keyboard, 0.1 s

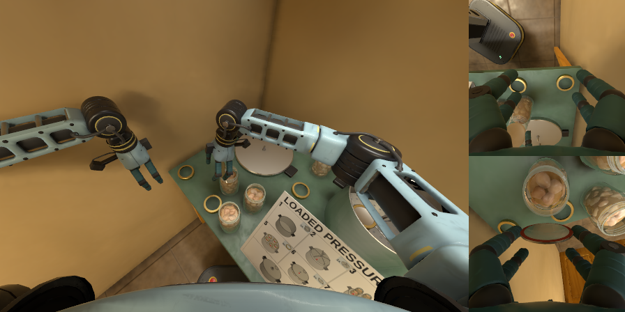R -62 500 321, -26 96 -10, 36 0 -93, 65, tips 19 -40 131, 19 40 131, -19 36 131, -19 -36 131. L -268 456 277, 1 100 0, -61 0 79, 77, tips 19 47 131, 19 -47 131, -19 -46 131, -19 47 131. Base. Head 0 53. Camera 683, 0 80 60, 100 0 0

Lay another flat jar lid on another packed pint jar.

R> d4 f1 w1 k3 j6 x15
